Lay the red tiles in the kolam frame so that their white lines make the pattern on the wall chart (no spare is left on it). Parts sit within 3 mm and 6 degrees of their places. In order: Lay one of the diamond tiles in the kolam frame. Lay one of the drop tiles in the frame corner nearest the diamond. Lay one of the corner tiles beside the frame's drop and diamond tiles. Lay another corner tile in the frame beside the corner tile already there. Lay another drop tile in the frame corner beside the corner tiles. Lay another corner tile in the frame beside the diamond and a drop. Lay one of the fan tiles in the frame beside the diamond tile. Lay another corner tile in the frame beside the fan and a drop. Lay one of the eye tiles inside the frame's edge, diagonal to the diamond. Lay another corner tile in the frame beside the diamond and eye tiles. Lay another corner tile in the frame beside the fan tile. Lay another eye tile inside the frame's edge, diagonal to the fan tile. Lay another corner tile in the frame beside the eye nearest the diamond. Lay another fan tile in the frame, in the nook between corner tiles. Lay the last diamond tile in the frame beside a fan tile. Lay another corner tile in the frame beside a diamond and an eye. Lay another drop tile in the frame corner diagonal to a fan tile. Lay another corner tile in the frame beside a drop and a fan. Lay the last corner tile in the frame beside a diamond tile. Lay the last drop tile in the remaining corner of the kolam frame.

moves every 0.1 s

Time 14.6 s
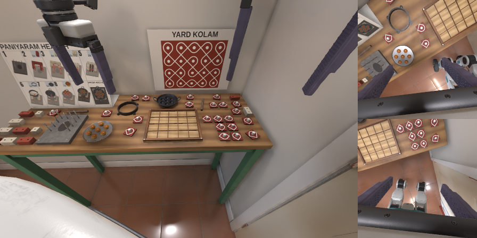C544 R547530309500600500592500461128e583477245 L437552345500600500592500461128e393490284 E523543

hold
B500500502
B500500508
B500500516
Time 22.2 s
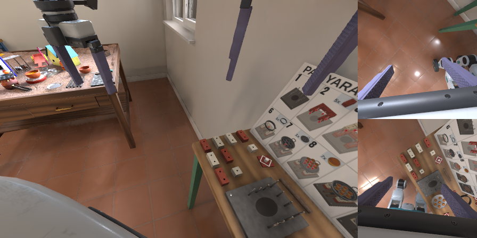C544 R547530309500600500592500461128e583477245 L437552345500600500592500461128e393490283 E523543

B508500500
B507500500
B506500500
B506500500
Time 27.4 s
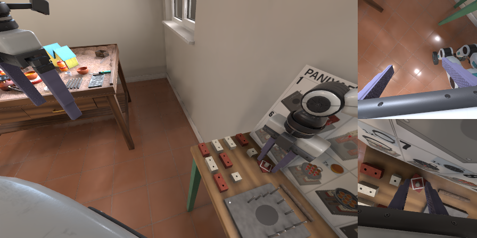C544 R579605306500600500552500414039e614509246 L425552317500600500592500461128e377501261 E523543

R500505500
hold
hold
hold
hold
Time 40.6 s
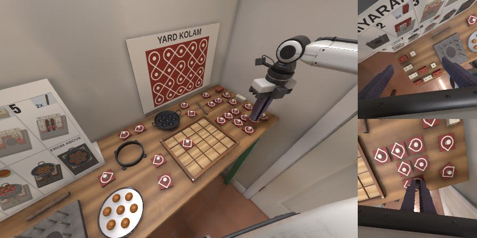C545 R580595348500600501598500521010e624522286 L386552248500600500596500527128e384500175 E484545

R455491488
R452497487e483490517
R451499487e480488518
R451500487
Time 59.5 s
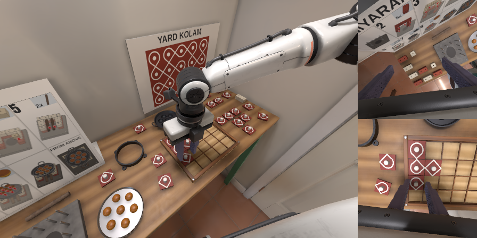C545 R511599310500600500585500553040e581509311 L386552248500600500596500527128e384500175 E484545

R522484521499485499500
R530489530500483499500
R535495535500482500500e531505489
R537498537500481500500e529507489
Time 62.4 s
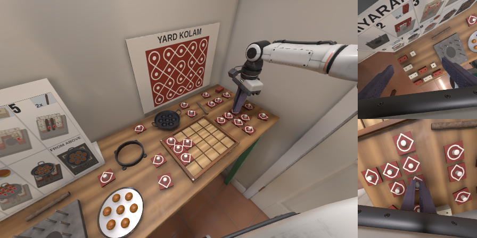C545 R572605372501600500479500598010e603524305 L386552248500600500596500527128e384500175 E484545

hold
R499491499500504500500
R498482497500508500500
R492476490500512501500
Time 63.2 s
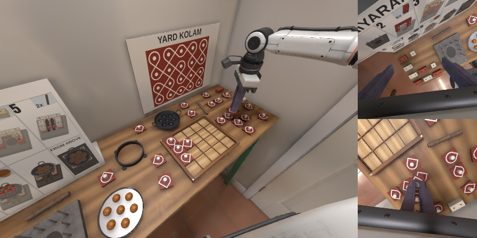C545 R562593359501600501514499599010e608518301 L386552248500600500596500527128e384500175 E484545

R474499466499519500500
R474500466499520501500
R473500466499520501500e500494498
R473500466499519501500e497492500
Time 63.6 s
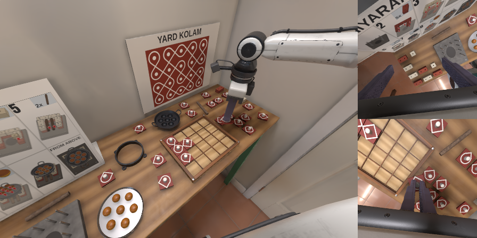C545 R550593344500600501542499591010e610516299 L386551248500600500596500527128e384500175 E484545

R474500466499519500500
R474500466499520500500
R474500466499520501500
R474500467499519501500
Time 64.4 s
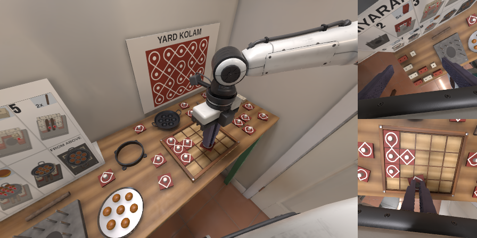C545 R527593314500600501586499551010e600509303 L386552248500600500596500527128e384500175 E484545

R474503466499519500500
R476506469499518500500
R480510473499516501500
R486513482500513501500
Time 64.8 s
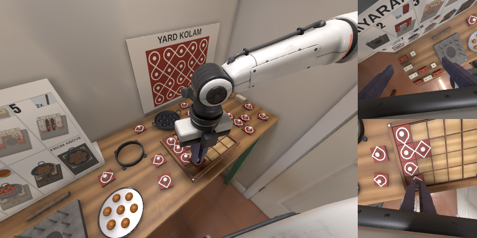C545 R518596303501600500595499530010e589506308 L386552248500600500596500527128e384500175 E484545

R492513490500509501500
R497508497500505501500
hold
R500500500
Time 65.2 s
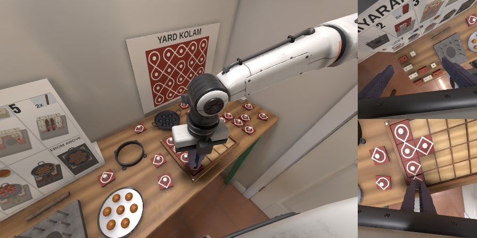C545 R516599300500600500598500522010e586507309 L386552248500600500596500527128e384500175 E484545

hold
R500501500
R500504500
R500508500
R500509500
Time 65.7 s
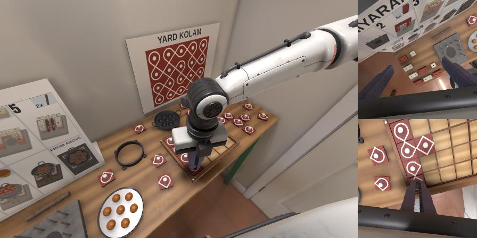C545 R516602300500600500598500522010e586508310 L386552248500600500596500527128e384500175 E484545

R500507500
R500504500
hold
hold
R500501500500500499530
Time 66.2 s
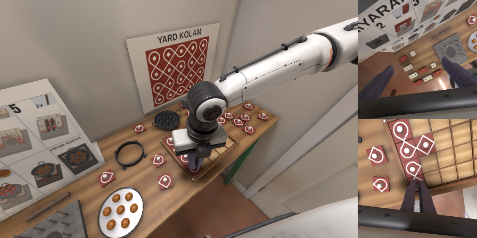C545 R516603300500600500598500522010e586509310 L386552248500600500596500527128e384500175 E484545

Re498497500
R500501500500500500500
hold
hold
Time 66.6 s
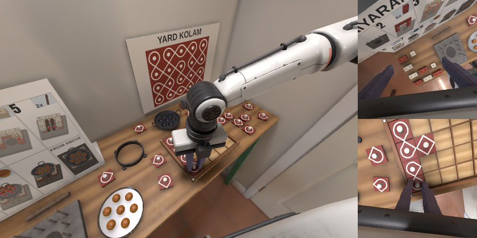C545 R516603300500600500598500522033e585509310 L386552248500600500596500527128e384500175 E484545

hold
hold
hold
R499495500500498500500
R496486500501494500500
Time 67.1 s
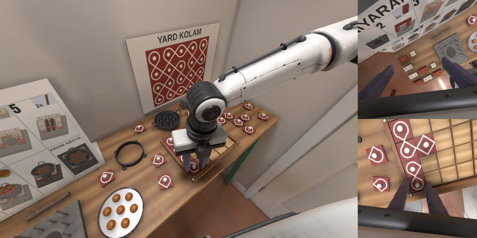C545 R516603300500600500597500522040e585508310 L386552248500600500596500527128e384500175 E484545

R486482499501490501500
R472484496501486501500e474488502
R460488496502483500500
R454494495502481501500
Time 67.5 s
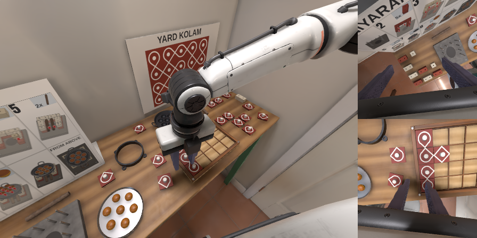C545 R505596299499600503591500542040e575504311 L386552248500600500596500527128e384500175 E484545

R453498494502481502500
R453499495502481502500
R453500495502481502500e458504500
R452500495502481502500e459503497
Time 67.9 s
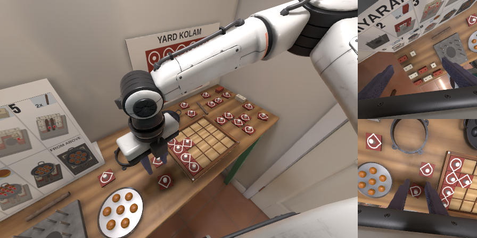C545 R484595296497600504575500567040e555506312 L386552248500600500596500527128e384500175 E484545

R452500495502481503500
R453500495502481503500
R453501495501481503500
R453503495501481503500
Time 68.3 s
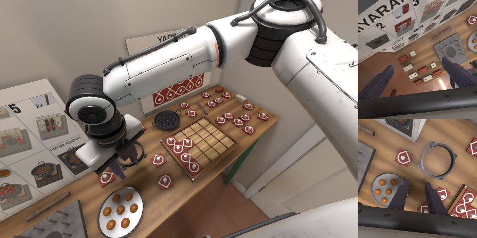C545 R463595294492600505552500585040e538510310 L386552248500600500596500527128e384500175 E484545

R456507496501482503500e467512490
R462512497502483503500
R473516498501485503500
R486518500501489502500
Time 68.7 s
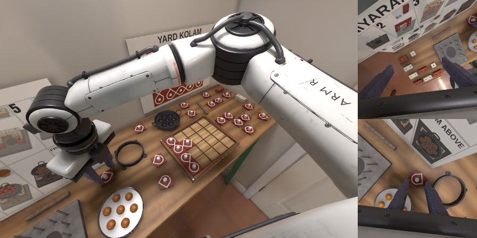C545 R447600292488599503528500596040e526516306 L386552248500600500596500527128e384500175 E484545

R495514501501493502500
R499507500
hold
hold
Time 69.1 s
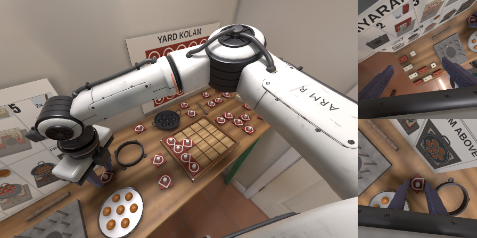C545 R445604292486599503522500598040e525519306 L386552248500600500596500527128e384500175 E484545

hold
R500502501500500500460
R500504500
R501504500
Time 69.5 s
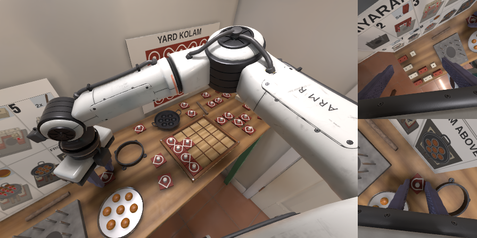C545 R445605292486599503522500598032e525519307 L386552248500600500596500527128e384500175 E484545

hold
R500500500
hold
hold
hold
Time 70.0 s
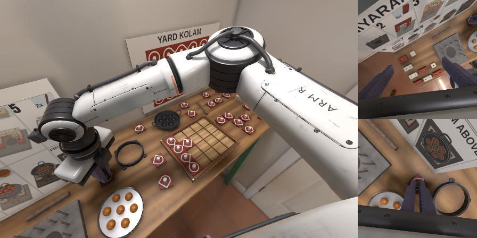C545 R445605292486599503522500598010e525520307 L386552248500600500596500527128e384500175 E484545

R501491501500504500500
R503482502500509500500
R509478506500514500500
R515479510500516500500
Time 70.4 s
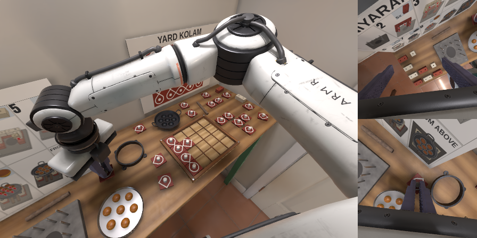C545 R448598294487599506537500593010e528516307 L386552248500600500596500527128e384500175 E484545

R521484515500518499500e519483504
R525489517499519499500e521485505
R527493518499519500500e523489506
R527497519500519500500
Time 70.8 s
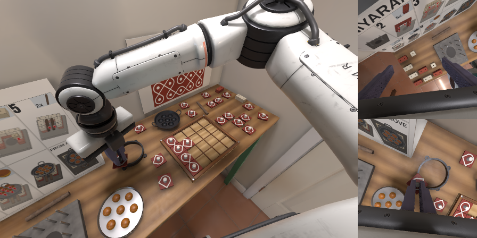C545 R459593302489599508562500578010e537509309 L386552248500600500596500527128e384500175 E484545

R528499519500519499500
R528500519500519499500
R528500519500519500500
R528500519500520500500e522492502
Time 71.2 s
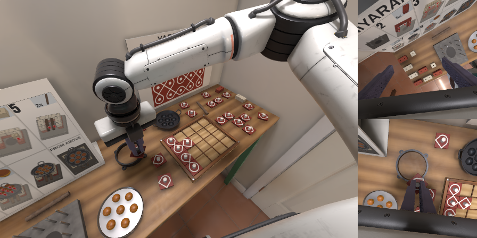C545 R471593310492599511582500557010e548507312 L386551248500600500596500527128e384500175 E484545

R528500519500520499500
R527500519500519499500
R528500519500519500500
R528500519500519500500
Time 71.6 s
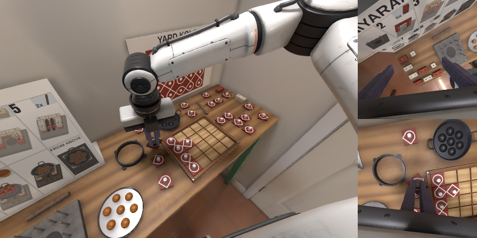C545 R484593318495599513595500530010e557505312 L386552248500600500596500527128e384500175 E484545

R528500519500519499500
R528500519500519499500
R528501519500519500500e519496498
R527503519500519500500
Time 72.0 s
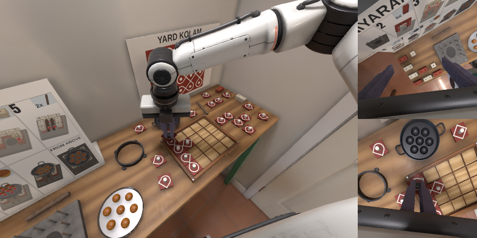C545 R496594327500599514600500501010e567504312 L386552248500600500596500527128e384500175 E484545

R525506517500518499500
R522510515501517499500
R516512511501514500500
R509512506500510500500
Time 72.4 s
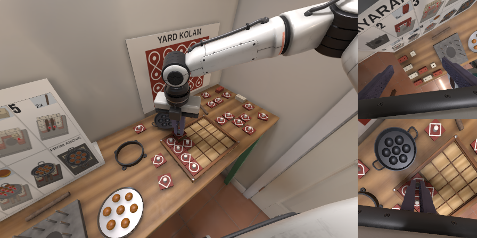C545 R504598333503599514597500478010e572506312 L386552248500600500596500527128e384500175 E484545

R504508502500505500500
hold
R499500500
hold
hold
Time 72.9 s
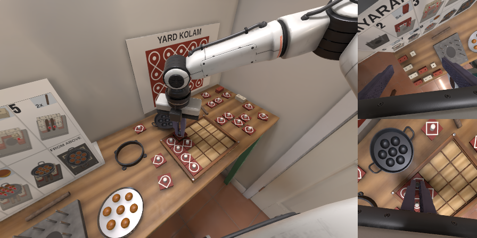C545 R505600333504599514597500475010e572507312 L386552248500600500596500527128e384500175 E484545

hold
R500504500500498500500
R500508500500497500500
R500509500500498500500
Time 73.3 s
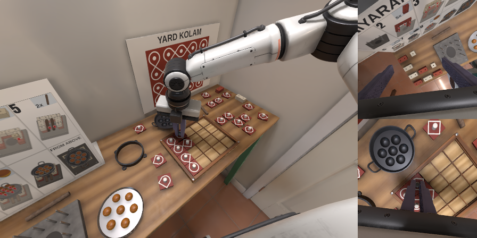C545 R505602333503599514597500478010e572508313 L386552248500600500596500527128e384500175 E484545

R500507500
R500504500
R500502500
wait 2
R500501500500500500530
hold
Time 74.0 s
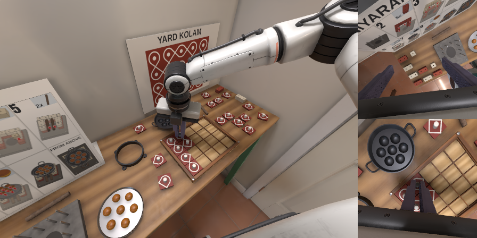C545 R505603333503599514598500478010e572509313 L386552248500600500596500527128e384500175 E484545

hold
hold
hold
hold
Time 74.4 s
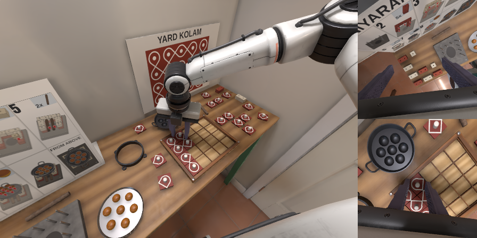C545 R505603333503599514598500478040e572509313 L386552248500600500596500527128e384500175 E484545

hold
hold
R502495501500499500500
R504486502499498500500
R513481507498495500500e516492495
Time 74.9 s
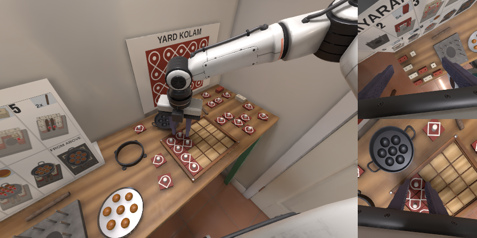C545 R506599333503599513598500481040e573508313 L386552248500600500596500527128e384500175 E484545

R526483514498491500500e528495493
R536488520498488501500e535502492
R542494524497487500500e538507491
R545498525497488500500e534510491
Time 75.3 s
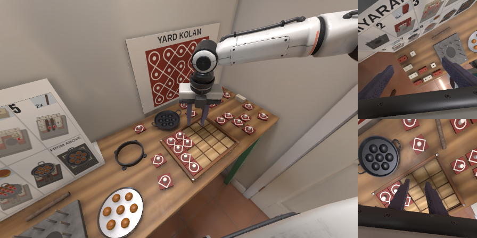C545 R522595343500600509600500498040e588508309 L386552248500600500596500527128e384500175 E484545

R546500525497488500500e531510490
R546501525497487499500e525509491
R546501525497487499500e521509492
R545502525498487499500e518510493
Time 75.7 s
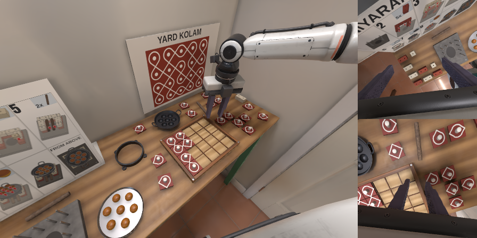C545 R543595354499600504599501517040e600513305 L386552248500600500596500527128e384500175 E484545

R546503526498487499500e513509495
R542506524498488499500
R536512520498489498500
R525516514498491498500
